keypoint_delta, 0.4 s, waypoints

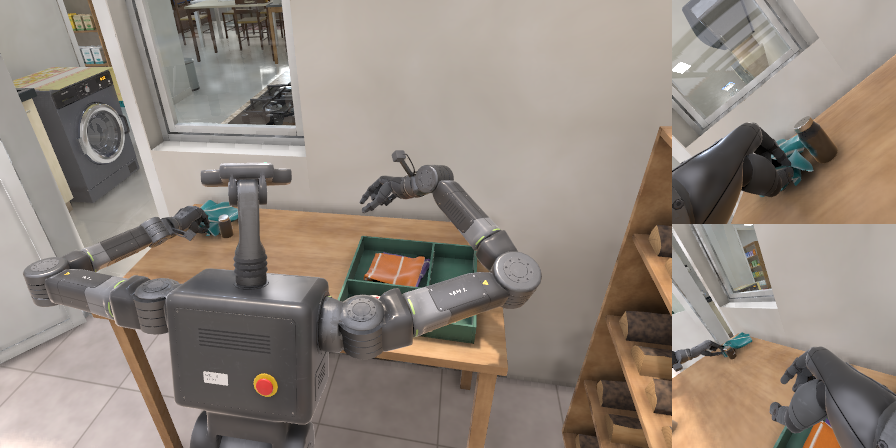R 39 634 1098, -77 64 -6, -8 0 100, 17, tips 15 24 124, 15 70 125, 7 43 74, -10 40 66, -21 39 59. L -487 808 1304, 21 83 52, -31 56 -77, 0, tips 15 -41 123, 17 -53 124, 7 -45 63, -10 -42 56, -22 -41 51. Base. Camera 1605, -3 53 85, 100 6 0

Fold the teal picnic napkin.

R500500500500500504500500496t500500500i500500500m500500500r500500500l501500500 L493483499498504495501499502t502491496i502509496m500500500r500500500l500500500 B500500500
